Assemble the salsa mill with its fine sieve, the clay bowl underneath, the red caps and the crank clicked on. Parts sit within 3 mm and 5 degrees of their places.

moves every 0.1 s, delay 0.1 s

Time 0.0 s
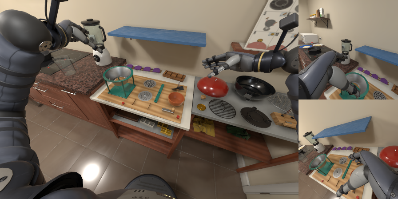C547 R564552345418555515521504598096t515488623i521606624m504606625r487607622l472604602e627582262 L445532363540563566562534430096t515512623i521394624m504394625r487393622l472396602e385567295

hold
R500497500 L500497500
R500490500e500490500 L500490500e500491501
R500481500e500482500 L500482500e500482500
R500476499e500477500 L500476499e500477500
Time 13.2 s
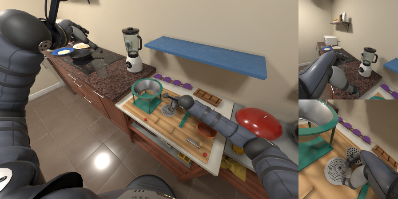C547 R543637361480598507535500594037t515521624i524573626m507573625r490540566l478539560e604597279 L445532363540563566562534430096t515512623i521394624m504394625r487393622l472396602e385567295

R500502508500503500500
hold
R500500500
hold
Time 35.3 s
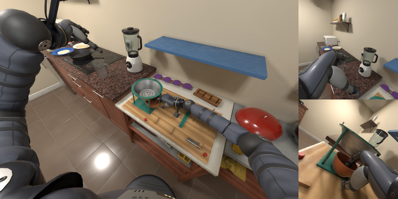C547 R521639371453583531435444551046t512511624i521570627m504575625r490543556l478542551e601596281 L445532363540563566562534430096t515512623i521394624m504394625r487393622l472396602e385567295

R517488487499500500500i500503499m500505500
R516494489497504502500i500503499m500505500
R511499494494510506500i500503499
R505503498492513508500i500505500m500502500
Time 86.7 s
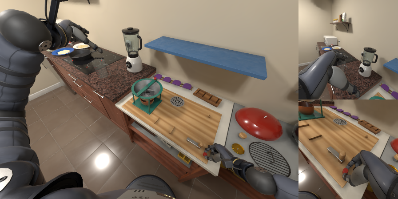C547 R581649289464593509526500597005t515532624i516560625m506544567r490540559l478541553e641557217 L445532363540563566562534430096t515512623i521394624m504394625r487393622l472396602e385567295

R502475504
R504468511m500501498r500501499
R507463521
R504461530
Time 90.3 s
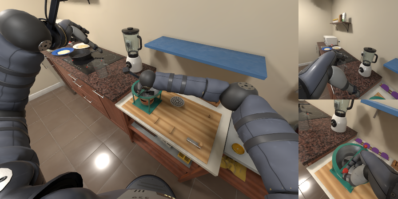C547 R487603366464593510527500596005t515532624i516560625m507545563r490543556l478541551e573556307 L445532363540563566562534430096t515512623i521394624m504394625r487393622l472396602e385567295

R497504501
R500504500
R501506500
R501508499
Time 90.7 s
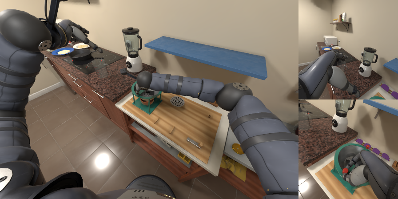C547 R485605366465593511526499596005t515532624i516560625m507545563r490543556l478541551e571557307 L445532363540563566562534430096t515512623i521394624m504394625r487393622l472396602e385567295

R500508499
hold
hold
hold
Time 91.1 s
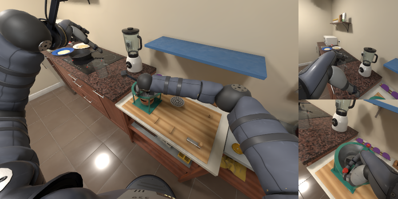C547 R485607366465593511526499596005t515532624i516560625m507545563r490543556l478541551e571559307 L445532363540563566562534430096t515512623i521394624m504394625r487393622l472396602e385567295

Rt502510497i502490497
Rt501503499i501496499
Rt500499500i500501500
Rt499498500i499502500
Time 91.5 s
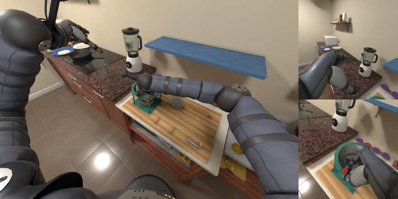C547 R485607366465593511526499596006t515531624i516560625m507545563r490543556l478541551e571559307 L445532363540563566562534430096t515512623i521394624m504394625r487393622l472396602e385567295

Rt500497500i499503500
Rt500496500i500504500
Rt500491500i500510500m500498503r500498504l500500503
Rt500493500m500499504r500499503l500499503
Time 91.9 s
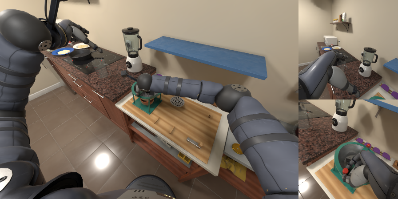C547 R485607366465593511527499596012t515528624i515563625m507545563r490543556l478541551e571559307 L445532363540563566562534430096t515512623i521394624m504394625r487393622l472396602e385567295

Rt500496500m500499509r500498506l501498506
Rm500500506r500499504l500499503
R501498500m500500506r500500504l500500503
R502490500r500500502l500500502
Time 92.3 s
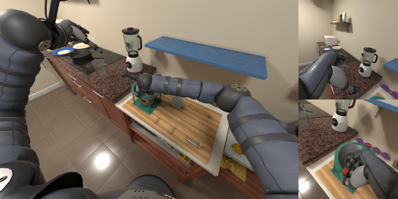C547 R485607366465593511527499596022t515521624i515572625m507543571r490541562l478540556e571559307 L445532363540563566562534430096t515512623i521394624m504394625r487393622l472396602e385567295

R505482498r500500502e505488500
R514481493r500500502e516485498
R523485488r500500502l501500501
R535495481r500499501
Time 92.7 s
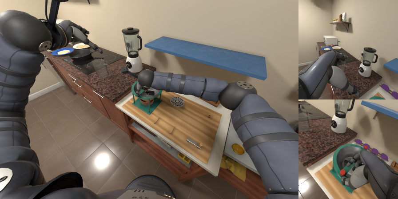C547 R488601365465593511527499596022t515521624i515572625m507543574r490541565l478540558e574555306 L445532363540563566562534430096t515512623i521394624m504394625r487393622l472396602e385567295

R543504475r500499501
R546511472l500499501e548505482
R546512471500500502500e550506477
R546513471501502505500e552511471
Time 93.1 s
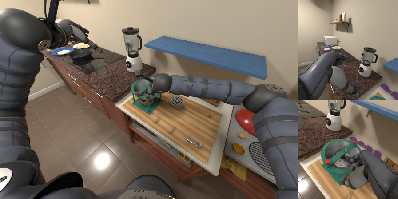C547 R504601355465593511527498596022t515521624i515572625m507543574r490540566l479539559e592555301 L445532363540563566562534430096t515512623i521394624m504394625r487393622l472396602e385567295

R546514470502503508500e553515464
R546514470502504509500e552516458
R546514470502504510500e548517452
R545514470503504511500e546515445
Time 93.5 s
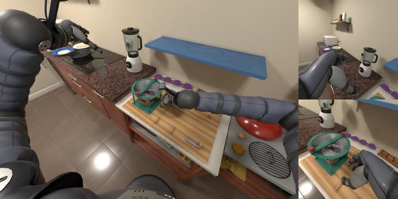C547 R524607343456589515531499595022t515521624i515572625m507543574r490540566l479539560e614561286 L445532363540563566562534430096t515512623i521394624m504394625r487393622l472396602e385567295

R544515470503504510500e543511440
R544515470503504509500e536507437
R544516470502503508500e531502434
R544516469501502506500e525495434
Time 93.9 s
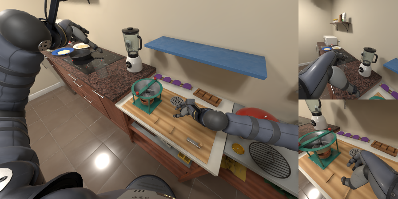C547 R543613331445580522537499593022t515521624i515572625m507543574r490540566l479539560e632566261 L445532363540563566562534430096t515512623i521394624m504394625r487393622l472396602e385567295

R543516469e518491437
R542516469e512486441
R541517469500500500500
R540518469
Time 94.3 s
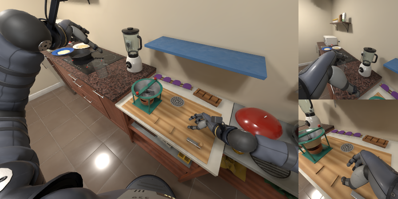C547 R561620317441577524538500592022t515521624i515572625m507543574r490540566l479539560e641562234 L445532363540563566562534430096t515512623i521394624m504394625r487393622l472396602e385567295

R539518468
R536518469
R531518471
R521516477
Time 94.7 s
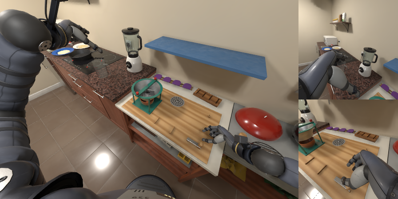C547 R578627304441577524538500592022t515521624i515572625m507543574r490540566l479539560e641554214 L445532363540563566562534430096t515512623i521394624m504394625r487393622l472396602e385567295

R513513483
R506507491
hold
hold
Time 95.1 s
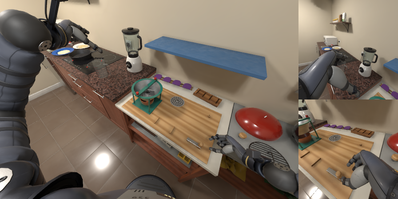C547 R584633296441577524538500592022t515521624i515572625m507543574r490540566l479539560e640551207 L444532363540563566562534430096t515512623i521394624m504394625r487393622l472396602e385567295

hold
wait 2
R500499501
hold
R500500501
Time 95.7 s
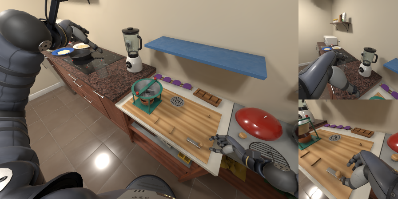C547 R584632296441577524538500592022t515521624i515572625m507543574r490540566l479539560e640551207 L445532363540563566562534430096t515512623i521394624m504394625r487393622l472396602e385567295

hold
hold
R494507501
R488514502
R486517503501501500500
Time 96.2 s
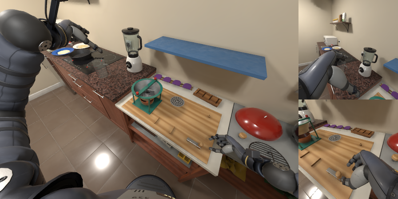C547 R583634297441577524538500592022t515521624i515572625m507543574r490540566l479539560e640552209 L445532363540563566562534430096t515512623i521394624m504394625r487393622l472396602e385567295

R487517504
R488515503
R490512503
hold
